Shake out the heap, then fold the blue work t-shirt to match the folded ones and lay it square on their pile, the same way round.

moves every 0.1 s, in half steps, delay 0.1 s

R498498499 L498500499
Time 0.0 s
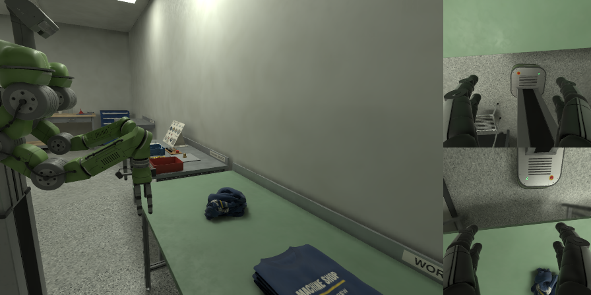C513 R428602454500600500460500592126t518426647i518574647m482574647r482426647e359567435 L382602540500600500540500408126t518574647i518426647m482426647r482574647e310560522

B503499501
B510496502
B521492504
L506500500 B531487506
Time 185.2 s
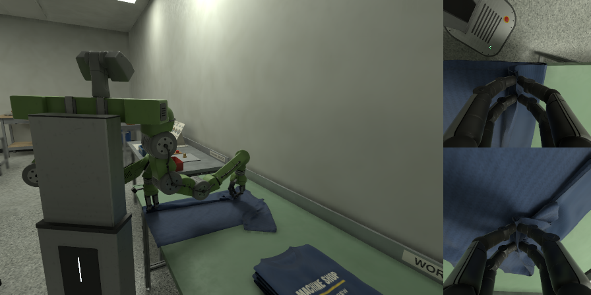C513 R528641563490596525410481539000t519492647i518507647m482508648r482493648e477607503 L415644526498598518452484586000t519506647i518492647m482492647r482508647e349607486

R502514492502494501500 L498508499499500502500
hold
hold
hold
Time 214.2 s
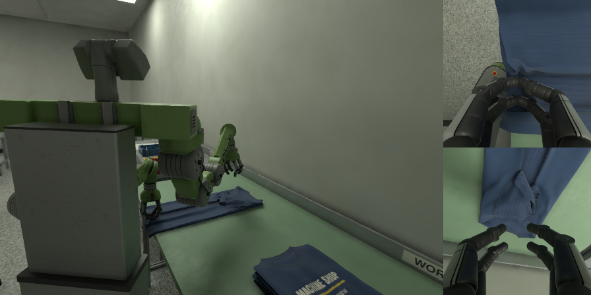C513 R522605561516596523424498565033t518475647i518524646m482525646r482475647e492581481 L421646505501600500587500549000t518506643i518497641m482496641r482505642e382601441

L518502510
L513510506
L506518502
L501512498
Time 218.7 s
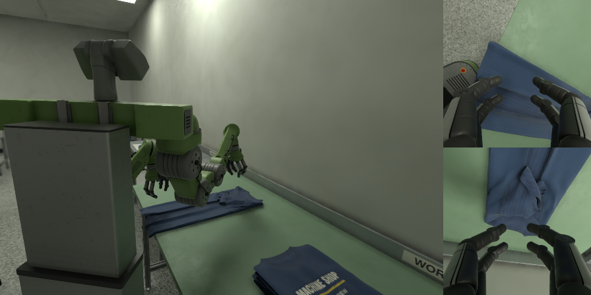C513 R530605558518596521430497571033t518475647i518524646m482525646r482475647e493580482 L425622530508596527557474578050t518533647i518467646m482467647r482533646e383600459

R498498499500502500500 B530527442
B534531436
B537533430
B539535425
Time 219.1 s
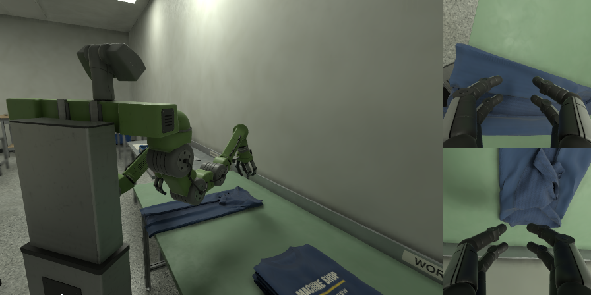C513 R546605551522596518444497583033t518475647i518524646m482525646r482475647e496580483 L437622542512596525570474566050t518533647i518467646m482467647r482533646e384600481

B541536422
B542537420
B542537420
B542537420
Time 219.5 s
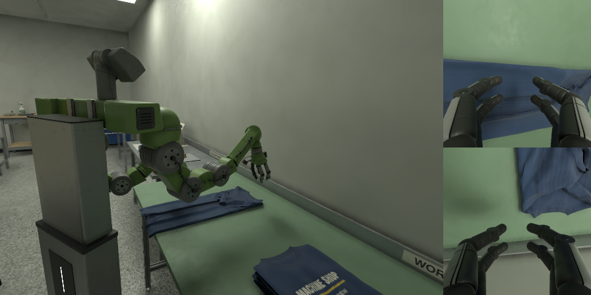C513 R564605538525596512465498594033t518475647i518524646m482525646r482475647e499580483 L456622555518596521584474548050t518533647i518467646m482467647r482533646e390600508

B542537421
B540535425
B538533429
B535531434
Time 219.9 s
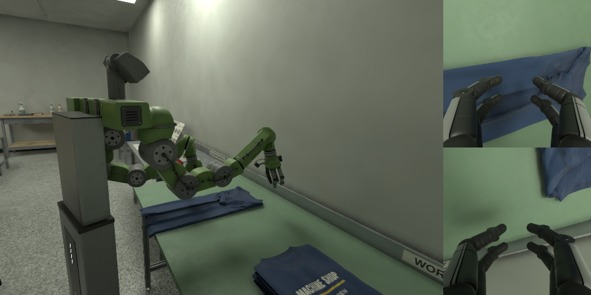C513 R578605521527596506488498599033t518475647i518524646m482525646r482475647e503580482 L477622562522596516593474527050t518533647i518467646m482467647r482533646e402600532

B531528440
B526525448
B522521456
B518517465
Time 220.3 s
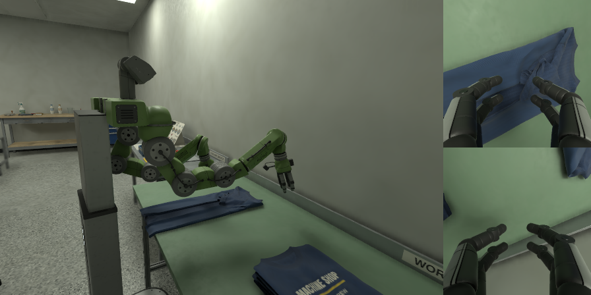C513 R586605506528596501506498600033t518475647i518524646m482525646r482475647e504581481 L494622564525596512596474511050t518533647i518467646m482467647r482533646e413600546

B513512474
B508508484
R497498497
hold
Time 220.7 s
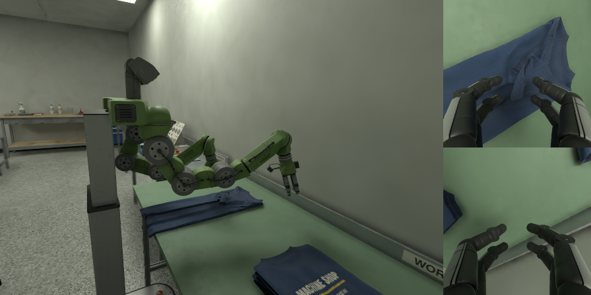C513 R589605500528596499512498599033t518475647i518524646m482525646r482475647e505581481 L501622564525596510596474504050t518533647i518467646m482467647r482533646e418600551

hold
hold
hold
hold
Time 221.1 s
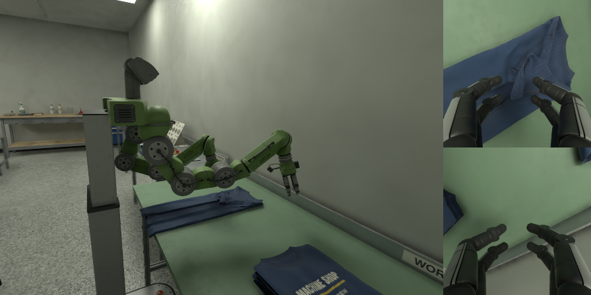C513 R588604499528596499512497599033t518475647i518524646m482525646r482475647e505580481 L500622564526596511596474504050t518533647i518467646m482467647r482533646e418600550

hold
hold
hold
R489498513498486499500t500497500i500504500m500503500r500497500 L505494510498492499500t500502500i500497500m500497500r500503500
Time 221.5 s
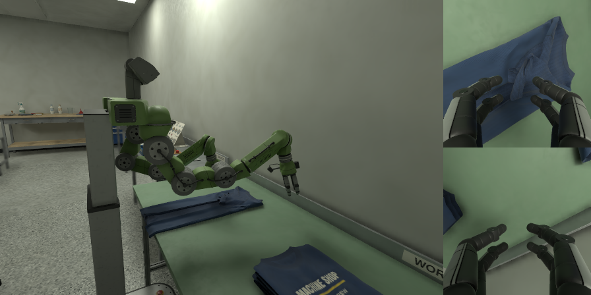C513 R588605500528596499512498599033t518475647i518524646m482525646r482475647e505580481 L501622564526596511596474504050t518533647i518467646m482467647r482533646e418600551

R482500530494470500500t500491500i500509500m500508500r500491500 L516492522496484501500
R480502538492464499500t500490500i500511500m500510500r500490500 L521492528496480501500t500502500r500502500
R478504537494464500500r500492500 L519492527496480499500
R478504535494464500500 L517494524496482499500
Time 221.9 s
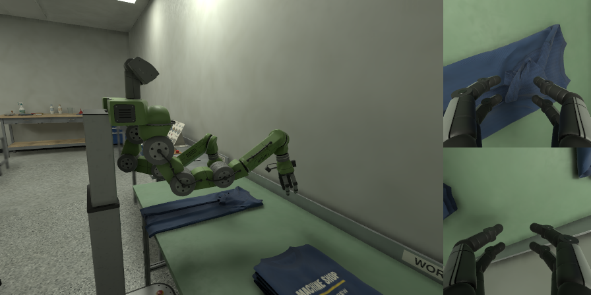C513 R585605506528596501491502600051t518466647i518533646m482533646r482467647e503581483 L504621568524596511595475516054t518535647i518465646m482465647r482535646e423598552

R479504533493464502500 L517494524496482501500
R479504533494464500500 L517494524496480501500
R479506533494466500500 L517494524496480499500
R481508534494466500500 L518496522496480499500
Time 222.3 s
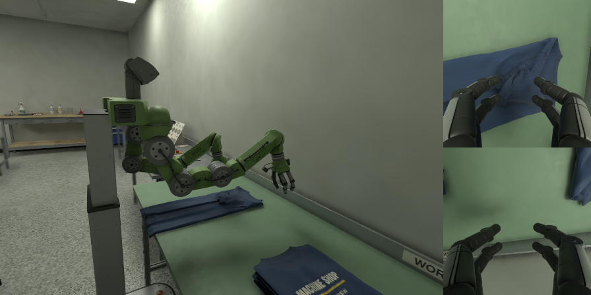C513 R581607513527596503465507593055t518465647i518535646m482535646r482465647e500582486 L509620574522597511592476530055t518535647i518464646m482465647r482535646e429596555

R481506534494464500500 L518496522496480499500
R481508534494464500500 L520496523496482499500
R480508531494466500500 L518498522496482499500
R480508529493464502500 L518498522496482501500
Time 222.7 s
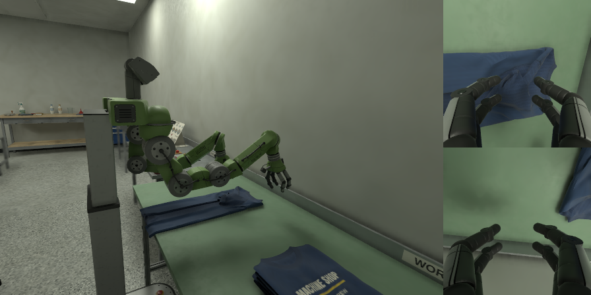C513 R577609521526596506442511580055t518465647i518535646m482535646r482465647e498582488 L513620579520597511587477544055t518535647i518464646m482465647r482535646e435595557

R482508532493464502500 L519496521496480501500
R483508533494464500500 L519496521496480499500
R482510532494466500500 L519500521496482499500
R482510530494466500500 L519500521496488499500
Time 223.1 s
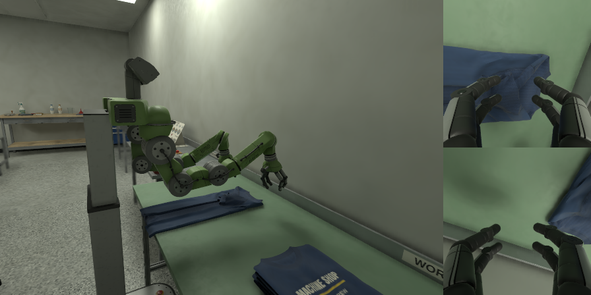C513 R574611528524597507422514561055t518465647i518535646m482535646r482465647e496582491 L518619584518598510579479557055t518535647i518464646m482465647r482535646e440593560

R482510530494464500500 L519498521
R482512530494464500500 L519500521499502502500
R482514530494466500500 L517502518499504502500
R482514530494464500500 L517504518499506502500
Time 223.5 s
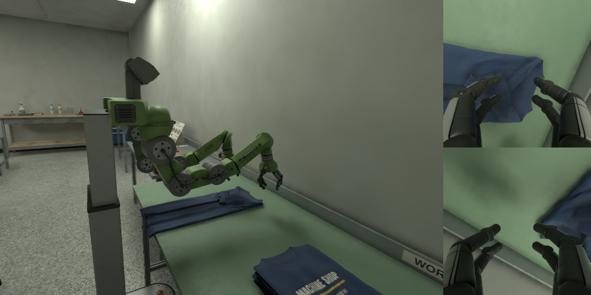C513 R570614534521597508409517538055t518465647i518535646m482535646r482465647e495582493 L522620588517598509578481559055t518535647i518464646m482465647r482535646e445591563

R482514530494464500500 L519506519501506503500
R485516529494466500500 L519508519501506503500
R485520529493466502500 L517510518500506500500
R483520528493464502500 L518510516500506500500
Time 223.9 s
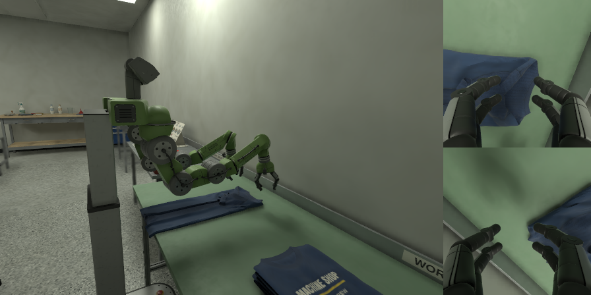C513 R567618541519598508402518511055t518465647i518535646m482535646r482465647e494582496 L527622592515599508581483556055t518535647i518464646m482465647r482535646e449589566

R483520526494464500500 L517510518499506502500
R485520529494464500500 L517512518499506502500
R485522529494466500500 L518514516501506503500
R483522526496466501500 L519516514501506503500
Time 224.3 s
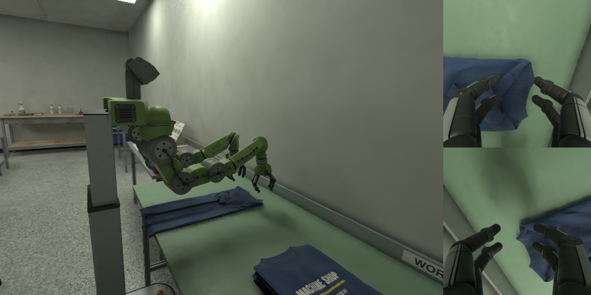C513 R564623548515599508403516483055t518465647i518535646m482535646r482465647e494582499 L531625596514599507584485552055t518535647i518464646m482465647r482535646e454587568

R485522527496464501500 L518514516500506500500
R485524527494464500500 L518516516500506500500
R486522525494468500500 L517514514500504500500
R489514513496480501500 L508508507500502500500
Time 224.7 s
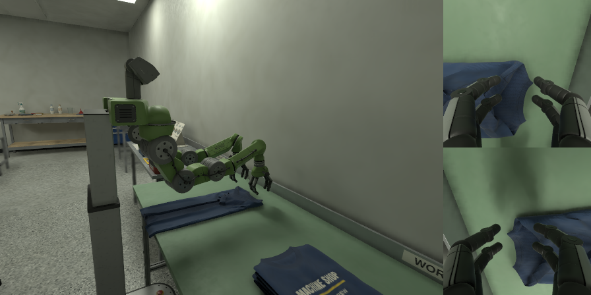C513 R561628554513599507411514457055t518465647i518535646m482535646r482465647e493581503 L536629600512599507586486548055t518535647i518464646m482465647r482535646e458585571

hold
L498498499
hold
hold
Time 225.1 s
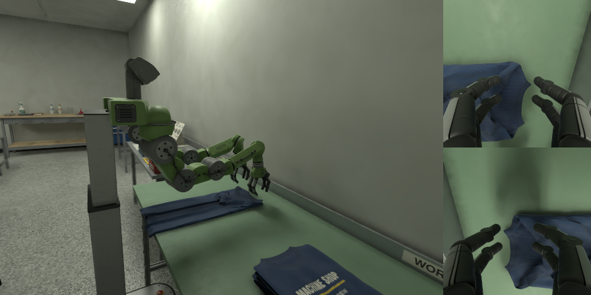C513 R560629555512599506413514452055t518465647i518535646m482535646r482465647e493581503 L537629601512599506587486548055t518535647i518464646m482465647r482535646e458585571

hold
hold
R500510500499500502500 L497510501499500504500
R502522501498500506500 L499522504498500506500
R504526501498500508500 L500526506498500508500
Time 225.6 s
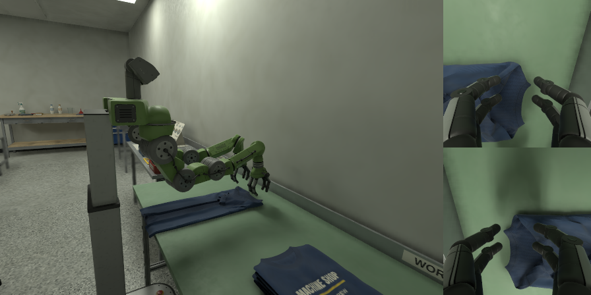C513 R561631555511599506413512452055t518465647i518535646m482535646r482465647e494581504 L537631601511599506587488548055t518535647i518464646m482465647r482535646e459584572

R506526502496500505500 L500526506496502507500
R502526501496500505500 L500526506496502505500
R500524500498500506500 L499526504498500506500
R500524500498500506500 L499526502498500506500
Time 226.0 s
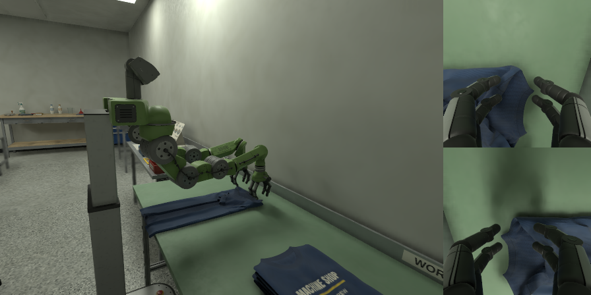C513 R562637556506600503413507452055t518465647i518535646m482535646r482465647e497580506 L537638603505600503588494548055t518535647i518464646m482465647r482535646e462582574

R502526501498500506500 L499526502496500505500
R501528498497500503500 L499526502497500503500
R500528500497500503500 L497526501499500504500
R498526499 L497526501499500504500
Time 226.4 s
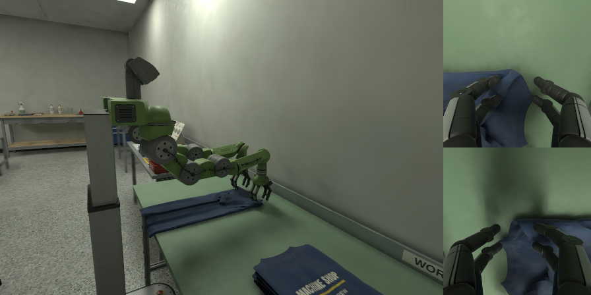C513 R562644556502600501412502452055t518465647i518535646m482535646r482465647e500579508 L538644603501600501588498548055t518535647i518464646m482465647r482535646e465581575

R498522499499500502500 L498524499
R497516497 L496514499
L496504499500500500500
hold
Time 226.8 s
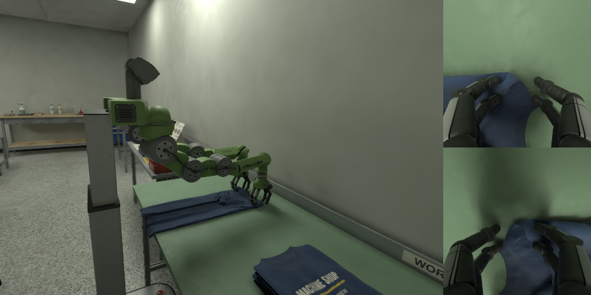C513 R563648556500600500412500452055t518465647i518536646m482535646r482465647e501578508 L538648604500600500588500548055t518535647i518464646m482465646r482535646e466579576

hold
Rm500501501 Li500500501
R497502497500500500500t500503500i500497501m500497501r500503500 L494502498t500497500i500503500m500503500r500497500
R495502496t500505500i500495500m500495500r500505500 L493502496t500495500i500505500m500505500r500495500
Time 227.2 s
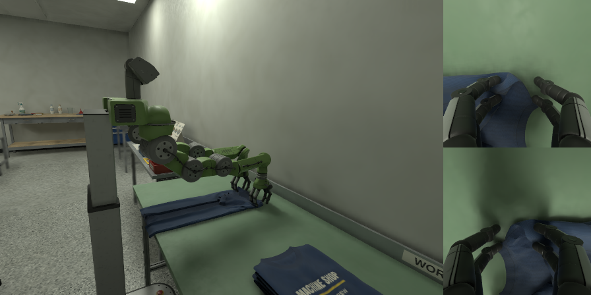C513 R563648556500600500412500452054t518465647i518535646m482535647r482465647e502578508 L538648604500600500588500548054t518535647i518465646m482465646r482535646e466579576

R493502496t500505500i500495500m500495500r500505500 L493502496t500495500i500505500
R493502496t500505500i500495500m500495500r500505500 L491502495t500495500i500505500m500504500r500495500
R493502496t500505500i500495500m500495500r500505500e496498499 L491502495t500495500i500505500m500504500r500495500e496508499
R491502495t500505500i500495500m500495500r500505500 L491502495t500495500i500505500m500504501r500495500
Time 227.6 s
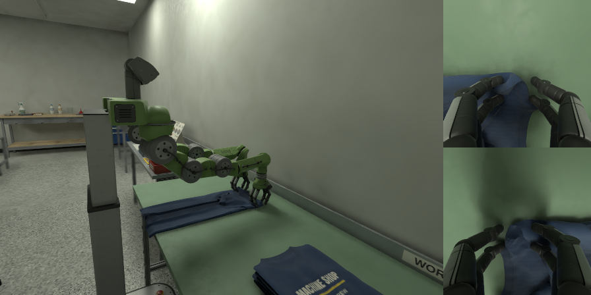C513 R562648555500600500412500452042t518472647i518530646m482530646r482471647e501579508 L537648603500600500588500548041t518528647i518470646m482470646r482529646e465581575

R491502495t500505500i500495500m500495500r500505500 L491502495t500495500i500505500m500504501r500495500
R491502495t500505500i500495500m500496500r500505500 L491502495t500495500i500504500m500504501r500495500
R491502495t500505500i500496500m500496500r500505500 L491502495t500495500i500504500m500504500r500495500
R493502496t500505500i500496500m500496500r500505500 L492502498t500495500i500504500m500504500r500495500
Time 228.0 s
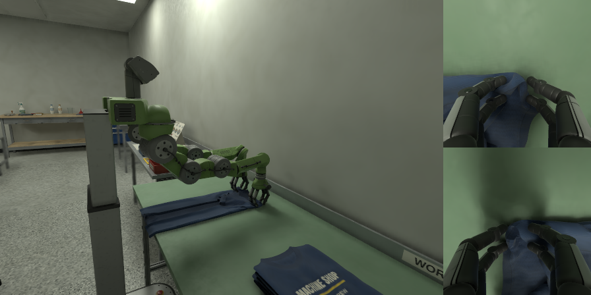C513 R560648555500600500412500452030t518478647i518525646m482525646r482476647e499580507 L536648602500600500588500548030t518522647i518475646m482475646r482523646e463583575

R493502496t500505500i500496500m500496500r500505500 L490502497t500495500i500504500m500504500r500495500
R491502495t500505500i500496501m500496501r500506500 L491502495t500495500i500504500m500504500r500495500
R491502495t500505500i500496501m500496501r500506500 L491502495t500495500i500504500m500504500r500495500
R491502495t500505500i500495500m500496500r500506499 L491502495t500495500i500504501m500503501r500495500
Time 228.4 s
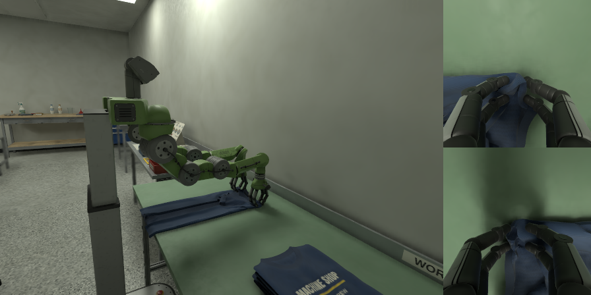C513 R559647554500600500412500452020t518484647i518520647m482520647r482482647e498581506 L534648602500600500588500548019t518515647i518480646m482480646r482518647e462585574

R492502493t500505500i500495500m500495500r500506500 L491502495t500495500i500504501m500503501r500495500
R492504493t500505500i500495500m500495500r500506500 L491502495t500495500i500504500m500503501r500495500
R491504495t500506500i500495500m500496500r500506500 L491502495t500495500i500505500m500504500r500494500
R491502495t500506499i500495500m500495500r500507499 L491502495t500495500i500505500m500504501r500494500
